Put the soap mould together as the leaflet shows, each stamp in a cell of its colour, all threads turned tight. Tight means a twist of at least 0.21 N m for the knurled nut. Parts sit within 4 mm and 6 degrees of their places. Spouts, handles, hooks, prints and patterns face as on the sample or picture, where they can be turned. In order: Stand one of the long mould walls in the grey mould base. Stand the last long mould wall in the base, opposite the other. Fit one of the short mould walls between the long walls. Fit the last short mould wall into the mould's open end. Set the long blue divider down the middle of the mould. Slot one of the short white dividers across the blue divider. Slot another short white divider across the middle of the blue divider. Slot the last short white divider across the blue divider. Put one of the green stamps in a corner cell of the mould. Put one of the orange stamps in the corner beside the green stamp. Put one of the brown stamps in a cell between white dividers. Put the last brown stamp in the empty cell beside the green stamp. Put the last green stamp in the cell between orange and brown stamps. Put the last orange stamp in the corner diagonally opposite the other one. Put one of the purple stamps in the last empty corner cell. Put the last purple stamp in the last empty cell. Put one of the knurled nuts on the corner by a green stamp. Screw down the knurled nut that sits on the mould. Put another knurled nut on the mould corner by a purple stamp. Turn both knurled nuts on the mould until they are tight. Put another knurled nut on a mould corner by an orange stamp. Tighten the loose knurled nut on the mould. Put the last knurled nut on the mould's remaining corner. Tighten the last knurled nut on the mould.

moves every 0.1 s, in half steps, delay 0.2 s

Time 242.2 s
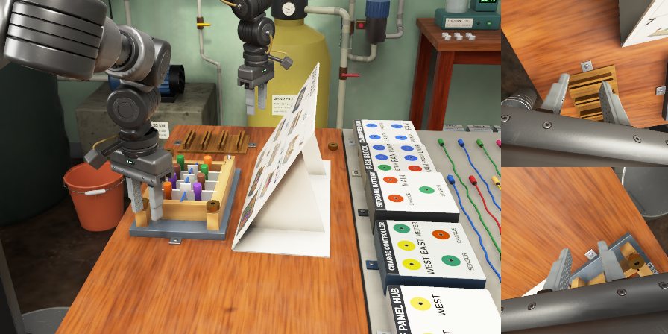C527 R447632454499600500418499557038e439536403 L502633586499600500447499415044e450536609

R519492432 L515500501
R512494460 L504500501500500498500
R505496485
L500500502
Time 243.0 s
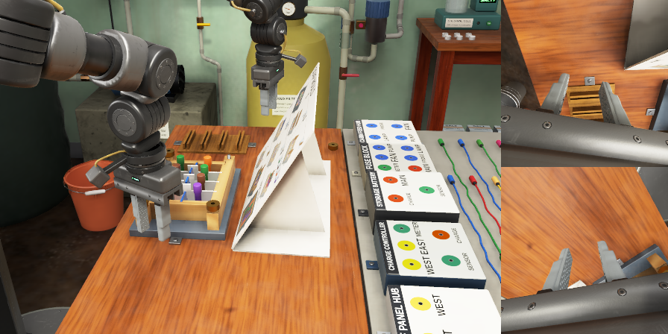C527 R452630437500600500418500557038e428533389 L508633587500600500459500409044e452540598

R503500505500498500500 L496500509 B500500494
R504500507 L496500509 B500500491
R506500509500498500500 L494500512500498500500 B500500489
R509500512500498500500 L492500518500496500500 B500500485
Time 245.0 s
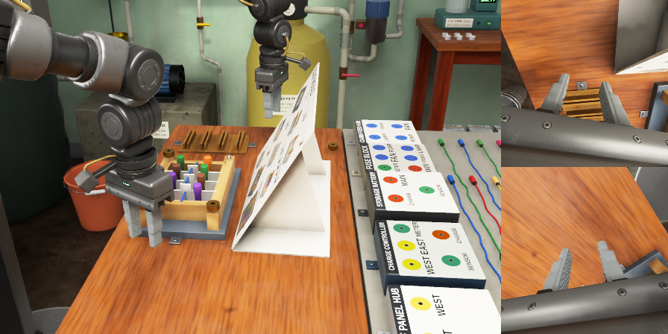C527 R450631434500600500420500560038e416533391 L510633581500600500457500410044e463535608

R517500523500494500500 L488500536500494500500 B500500492
R513500520500496500500 L488500529500494500500 B500500495
R510498516500496500500 L491500523
R505500511 L491500514 B501500499
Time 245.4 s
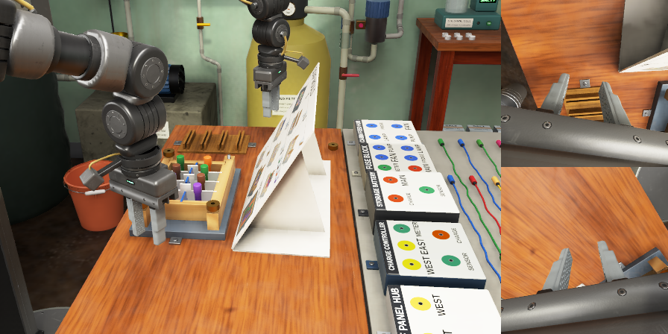C527 R451631435500600500419500559038e416534394 L509633584500600500458500409044e464535612

R499500506 L490500510 B502500500
R493500506 L488500509500498500500 B504500500
R489500507502498500500 L485500507 B507500500
R485500507 L483500506 B509500500
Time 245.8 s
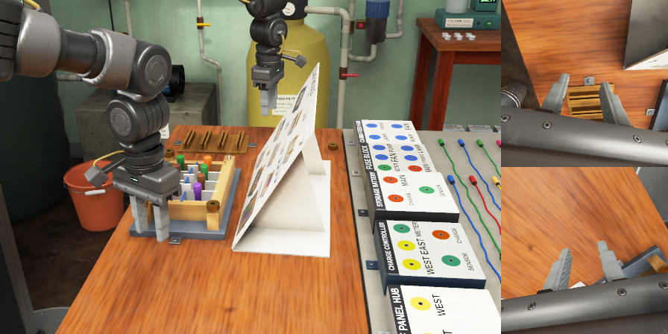C527 R452630437500600500418500558038e417534396 L508633586500600500459500409044e463535615

R481502506 L481500506 B510500500
R477500505 L477500507 B511500501
R473500506 L473498508 B513500500
R469500509 L469500509 B514500500
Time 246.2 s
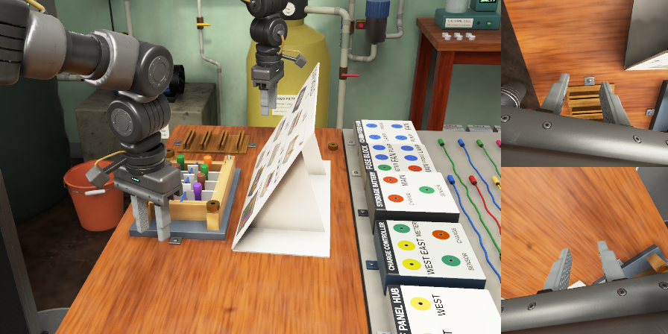C527 R452631437500600500418500557038e420534394 L508633587500600500460500408044e464535618

R467500509e497498497 L469500507 B516500500
R467500509e497498497 L467502509 B516500500
R467500509e497498497 L465500510 B517500500
R465502508 L466500512 B517500500
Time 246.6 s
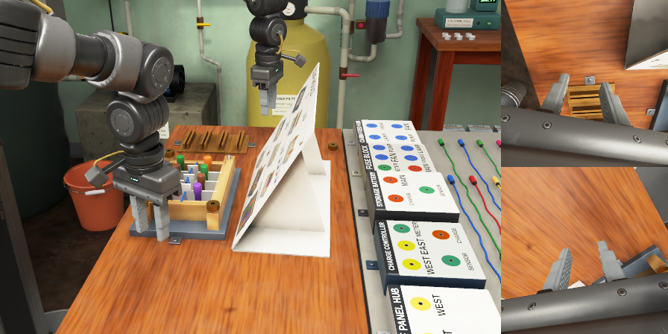C527 R452630437500600500418500557038e424534391 L508633587501600500460500408044e467534621

R465498508 L465498510 B517500500
R465500510 L465500510 B517500500
R465500510 L465500508 B516500500
R467500509 L465500510 B516500500
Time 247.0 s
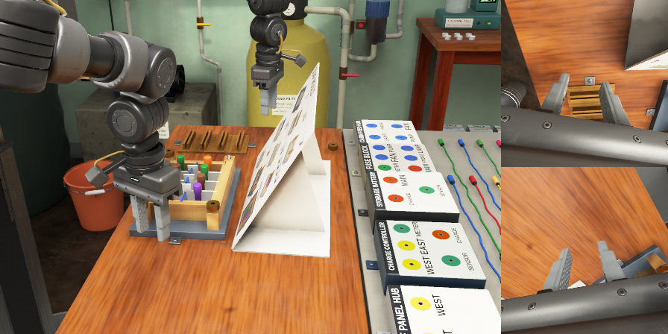C527 R452630437500600500418500557038e430534387 L508633587501600500460500408044e471534625

R469500509 L469500509 B515500499
R469500509 L469500509 B514500500
R473500506 L473498506 B513500500
R477500505 L477500505 B511500500
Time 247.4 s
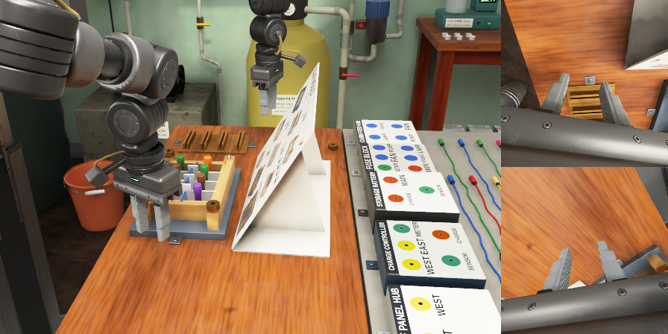C527 R452630437500600500418500557038e435535385 L508633587500600500460500409044e474534628

R481500506 L480500504 B510500500
R483500506 L484500504 B508500500
R486498503 L487498505 B506500500
R490498502 B504500500
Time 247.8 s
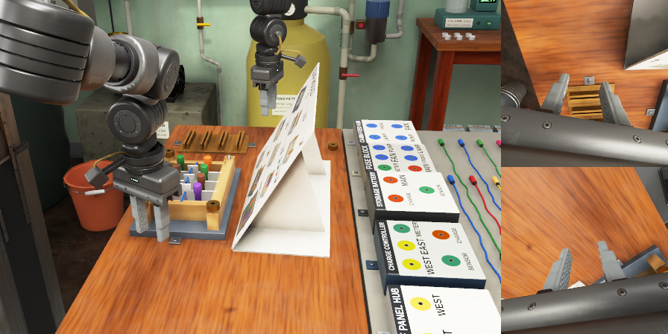C527 R452631437500600500418500557038e440536384 L508633587500600500460500409044e476534629

L494498501
R498500500
hold
hold
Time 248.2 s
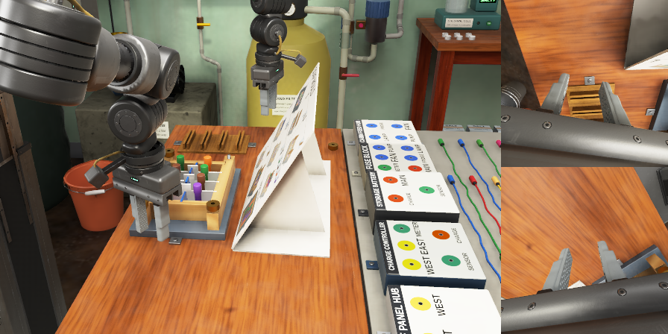C527 R452630437500600500418500557038e441536383 L508633587500600500460500408044e477534630

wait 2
R500498500 L500498500
Re500500500 Le498504502
Re500502498 Le497510505
Re500506498 Le497514505
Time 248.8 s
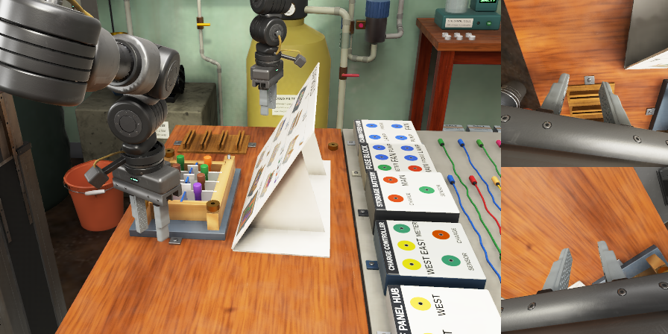C527 R452630437500600500418500557038e441536383 L508633587500600500460500408044e477534630

Re500506498 Le495516507
Re500506498 L500498500e495518507
Re500508498 Le495520507
Re497508497 Le495520505
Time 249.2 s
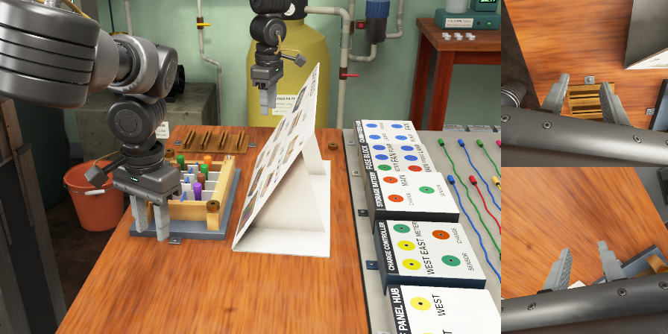C527 R452630437500600500418500557038e441537383 L508633587500600500460500409044e476536631

Re497508497 Le494524508
Re496508499 Le495526505
Re496508499 Le495526505
Re494508499 Le495524503
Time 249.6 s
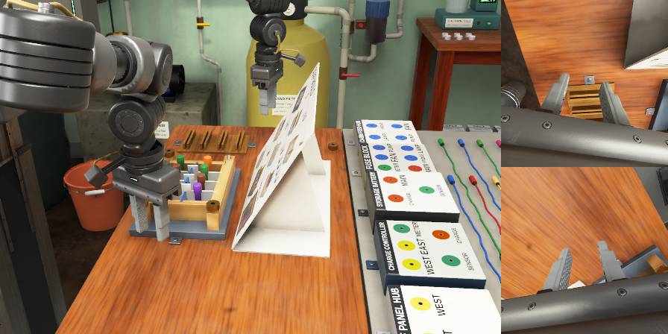C527 R452630437500600500418500557038e441539382 L508633587500600500460500408044e475541632

Re493508497 Le495524503
Re494508499 Le497522503
Re494506499 L500500500e497520503
Re496506499 Le498516500
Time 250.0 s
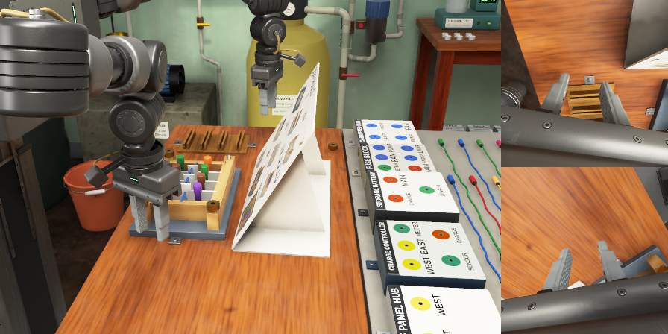C527 R452630437500600501418500557038e440540382 L508633587500600500460500408044e474546633

R498502500e496506499 Le498516500
Re496504501 Le498510500
R500502500 L498502500
hold
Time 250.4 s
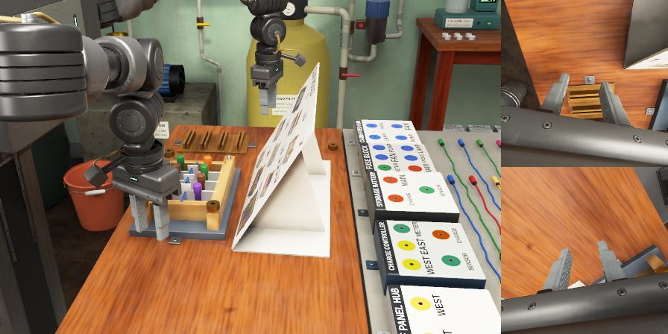C527 R452630437500600500418500557038e439541382 L508633587500600500460500408044e474549634

hold
hold
L504502499500498500500
L521502495500486500500
L543504490500472500500e522484472
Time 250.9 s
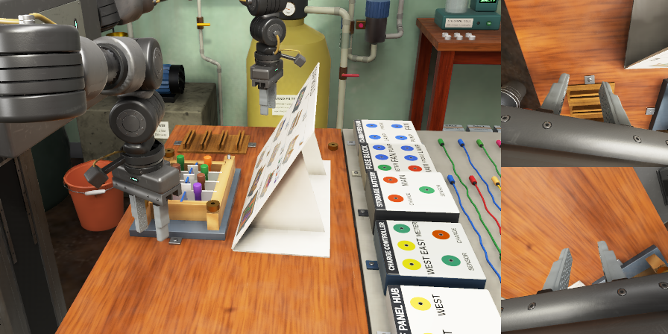C527 R452630437500600500418500557038e438542382 L508633587500600500460500408044e473550634

L568504485500456500500e536470451
L584504481500446500500e543466437
L594504481500438500500e547476428
L598504482500434500500
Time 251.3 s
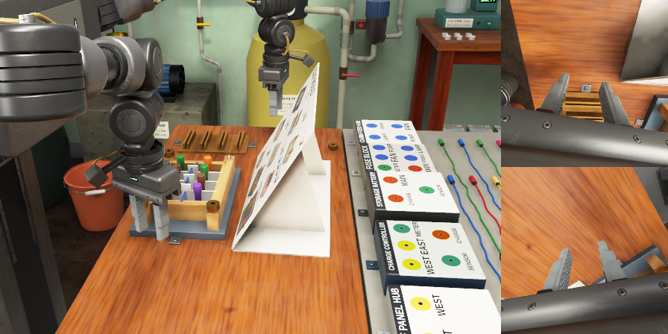C527 R452630437500600500418500557038e438542382 L515633585500600500475500403044e477547629

L598504480500436500500
L596506478500436498500
L591512475502440498500
L579522478502446500500
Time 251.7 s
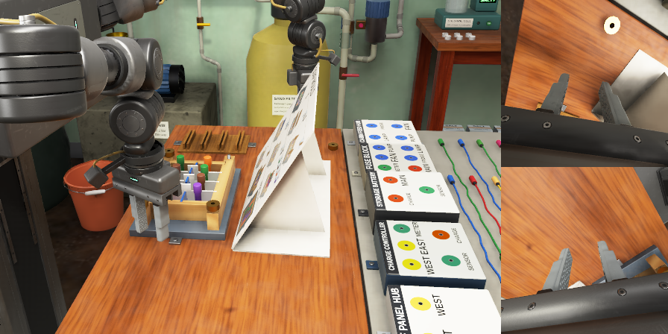C527 R452630437500600500418500557038e438542382 L534634582499600500518500402044e487545614

L558536483500460500500
L539550489500474498500
L518556496500488498500
L506552501
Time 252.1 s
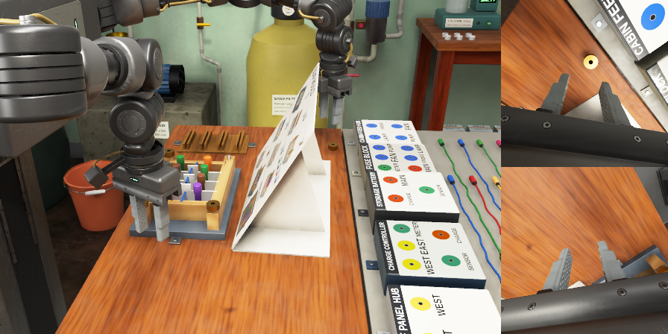C527 R452630437500600500418500557038e438542382 L550638577499600500552500415044e495551597

L500532500
L500514500
hold
hold
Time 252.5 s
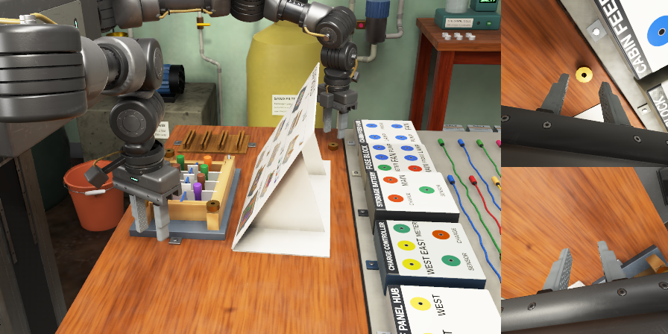C527 R452630437500600500418500557038e438542382 L552647577500600500556500417044e496558593

hold
L500512500
L500528500
L498540500
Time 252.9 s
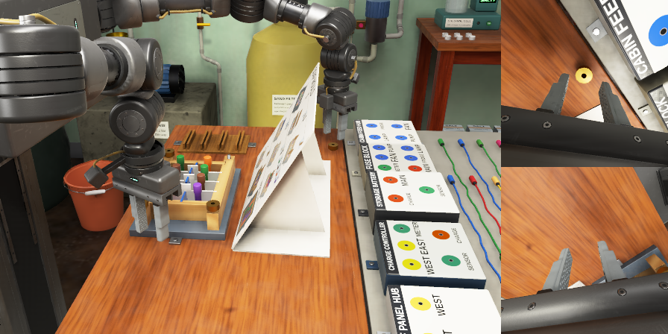C527 R452630437500600500418500557038e438542382 L552648577500600500556500417044e496558593

L498540502502498500500
L500532502
L500524500500500500500
hold
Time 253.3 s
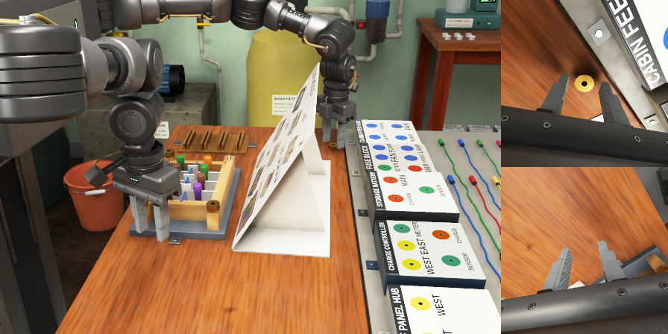C527 R452630437500600500418500557038e438542382 L552655577500600500557500418044e496562592

hold
hold
L500500500500500500460
L500500500500500500460
L500500500500500500460
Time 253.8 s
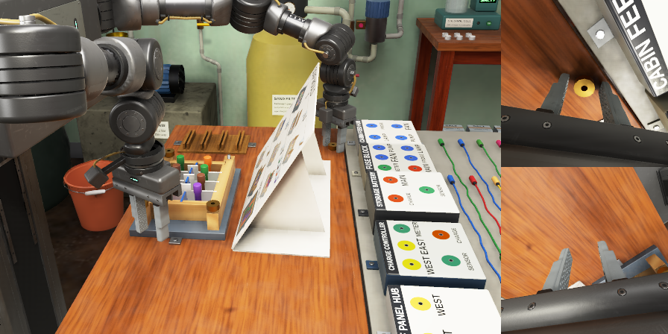C527 R452630437500600500418500557038e438542382 L552657577500600500557500418044e496564591

L500500500500500500467
hold
hold
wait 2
L500478500500500500506
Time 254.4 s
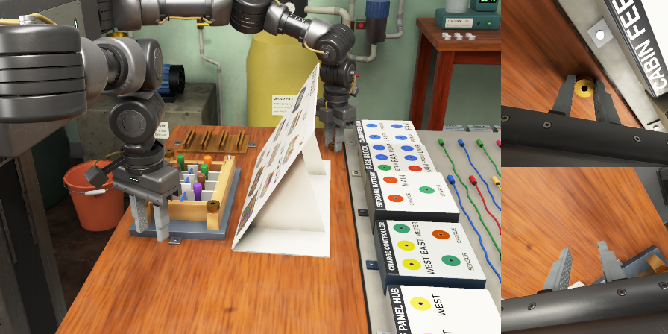C527 R452630437500600500418500557038e438542382 L552657577500600500557500418027e496564591

L500454500
L500428500
L494418499500498500500
L480418502500492500500
L464430506500482500500e481442551
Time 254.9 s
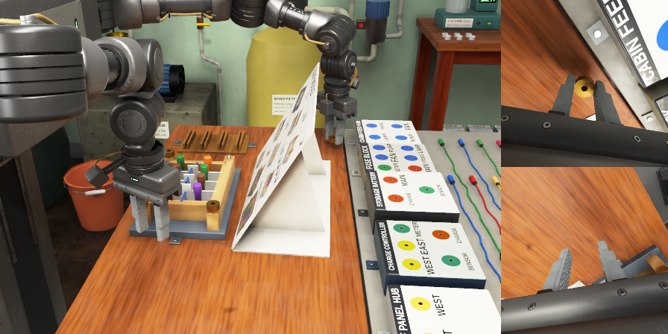C527 R452630437500600500418500557038e438542382 L552650577500600500557500418027e496560592

L438452516500470502500e470450575
L414470519500460502500e461464589
L394488522500450502500e451478601
L384496522498444500500e446486598
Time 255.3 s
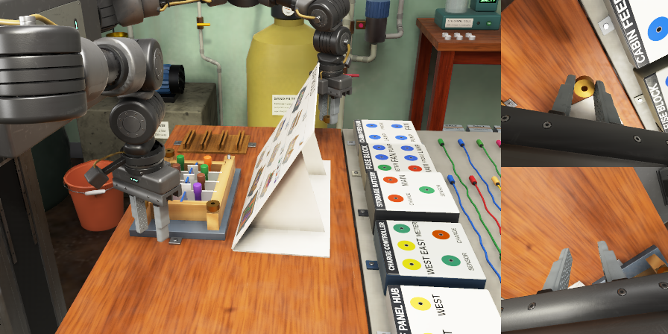C527 R452631437500600501418500557038e438542382 L546636578501600500565500424027e492549602

L379500525498442500500e443490593
L378500524498442502500e443490583
L381500519500442502500e448496569
L388502511500442502500e455502555
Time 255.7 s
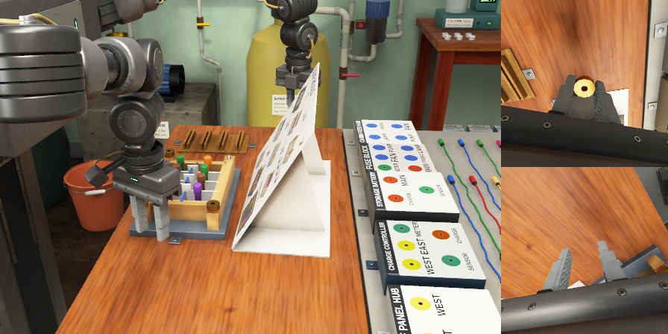C527 R452630437500600501418500557038e438542382 L524635583501600500588499452027e482545622

L401500488500442502500
L417500461500442502500
L435500429500442502500
L449502403500442502500
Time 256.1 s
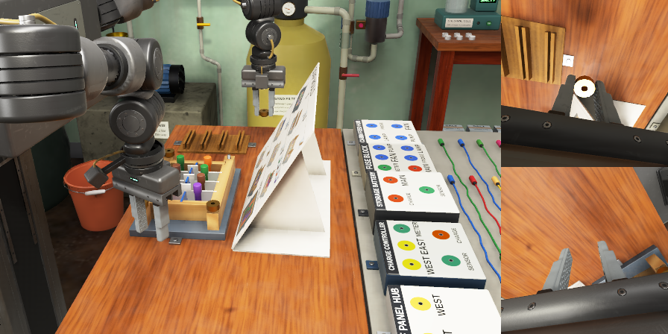C527 R452630437500600500418500557038e438542382 L503635584501600500599499489027e473545633

L460500388498444500500
L461502382498442500500e563486398
L461500384498442500500
L462502388500442500500
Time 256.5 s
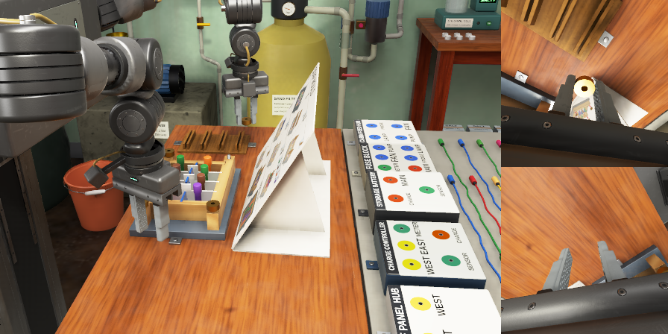C527 R452630437500600500418500557038e438542382 L492635568500600501596500527027e481544623

L466506397500448500500
L472512414498456500500
L480518441498470500500
L488518464498482500500
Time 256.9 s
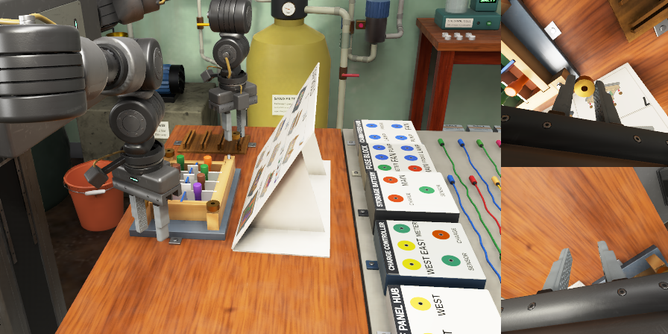C527 R452630437500600500418500557038e438542382 L485635546500600501580499560027e492543600

L495514485
L499506494500496500500
hold
L500498500500500500500
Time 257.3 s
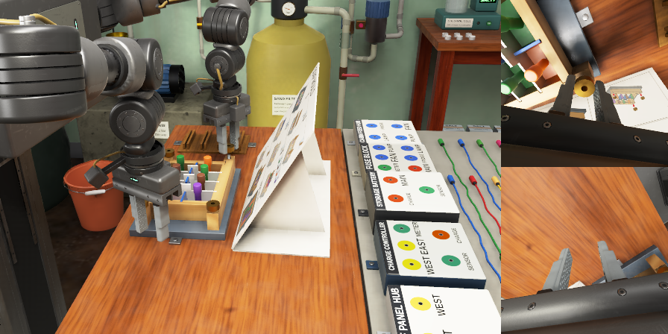C527 R452630437500600500418500557038e438542382 L482639537500600500570500572027e496545591

hold
hold
L500504500500500500490
L500510500
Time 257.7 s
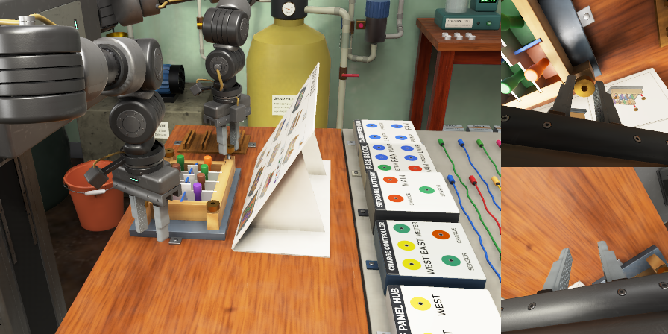C527 R452630437500600500418500557038e438542382 L482639537500600500569500572027e496546591

L500512500
L500512500
hold
hold
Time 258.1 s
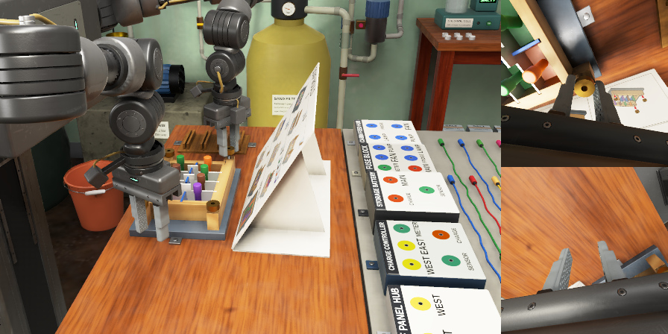C527 R452630437500600500418500557038e438542382 L482640537500600500569500572027e496547590

hold
L502502500
L502504500500508500500
L502504500500546500500e501496496
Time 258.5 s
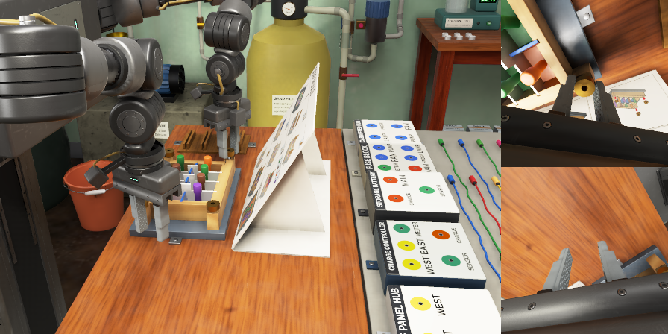C527 R452630437500600500418500557038e438542382 L482641537500600500569500572027e496548590

L502502500500588500500
L502502500500614500500
L502502500500622500500
L502502500500622500500e500496498
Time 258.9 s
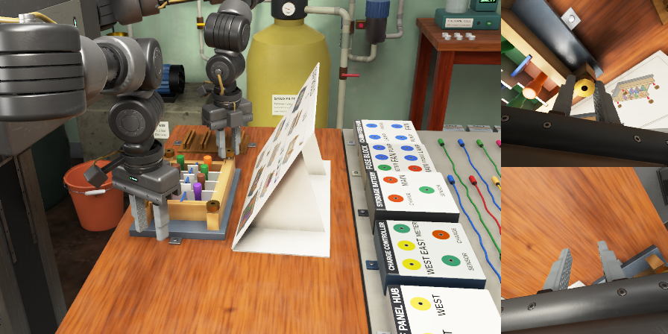C527 R452630437500600500418500557038e439542382 L482641537500600500591500541027e496547590

L502502500500622500500
L502502500500620500500
L502502500500622500500e500496502
L502502500500622500500
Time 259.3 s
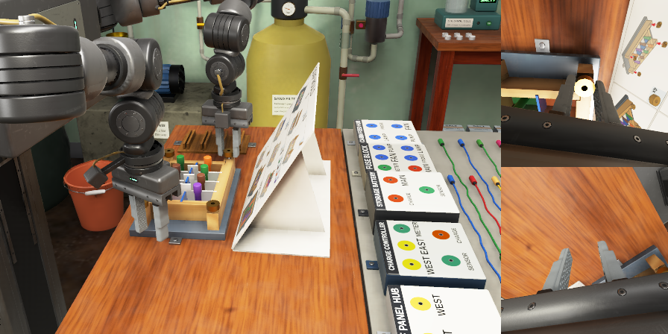C527 R452630437500600500418500557038e438542382 L482642537500600501593500462027e496547590

L502502500500622500500
L502502500500624500500e500498502
L502502500500622500500
L502502500500620500500
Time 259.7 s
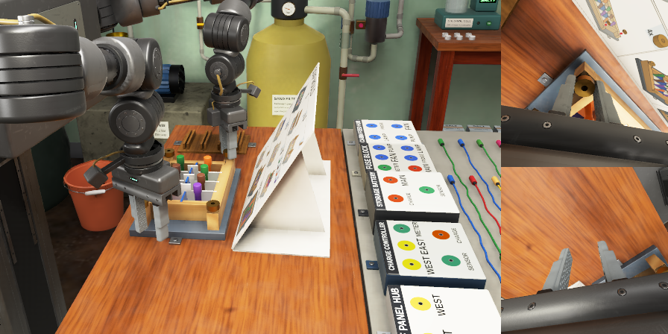C527 R452630437500600500418500557038e438542382 L482642537500600500536500407027e496546590

L502502500500620500500e500496498
L502502500500622500500
L502502500500622500500
L502502500500622500500
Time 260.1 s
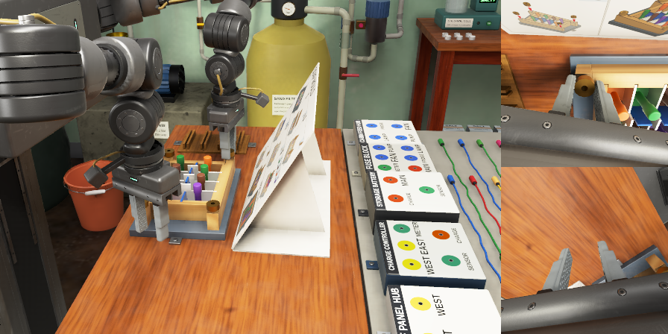C527 R452630437500600500418500557038e438542382 L482642537500600500457500410027e496546590

L502502498500622500500e501496496
L502500498500622500500
L502500498500622500500
L502500498500622500500e500496498
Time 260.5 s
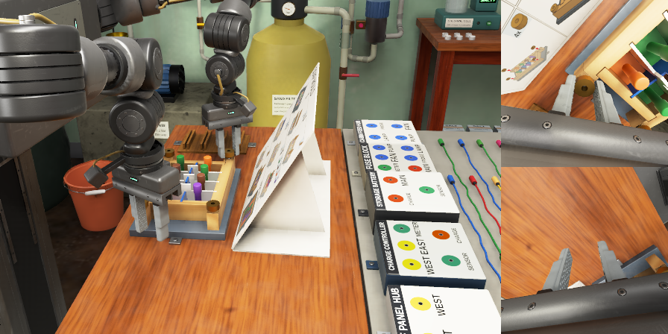C527 R452630437500600500418500557038e438542382 L482642537500600500405500470027e496545590

L502500498500622500500
L502500498500620500500
L502500498500620500500
L502500498500620500500e500494498
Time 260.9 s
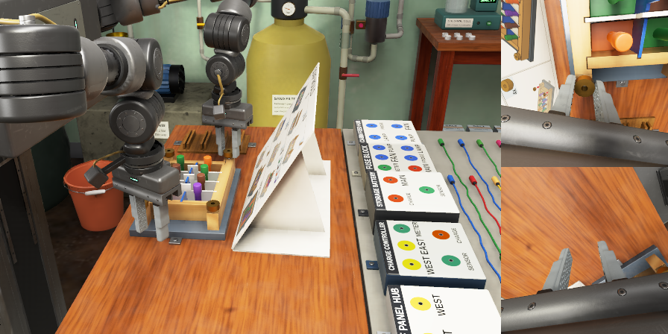C527 R452630437500600500418500557038e438542382 L482642537500600500413500549027e496545589

L502500498500624500500
L502500500500622500500
L502500500500614500500e502496498
L502500500500578500500
